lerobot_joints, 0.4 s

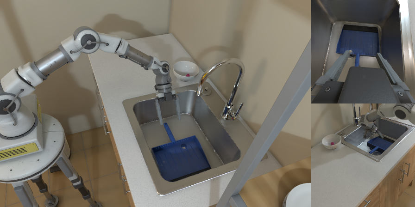R joints -14 63 -21 67 -20 56 106, 642 -104 938, 0 -57 -82, -100 0 -1, 80. Torso joints 358. Camera 295 -740 1768, 27 65 -71, 93 -35 4
{"j1.pos": -14.2, "j2.pos": 62.7, "j3.pos": -20.9, "j4.pos": 66.6, "j5.pos": -19.8, "j6.pos": 56.2, "j7.pos": 105.9, "grip.pos": 100, "t1.pos": 357.6}

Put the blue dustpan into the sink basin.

{"j1.pos": -15.1, "j2.pos": 58.2, "j3.pos": -21.5, "j4.pos": 70.0, "j5.pos": -20.0, "j6.pos": 57.4, "j7.pos": 104.8, "grip.pos": 100, "t1.pos": 357.5}
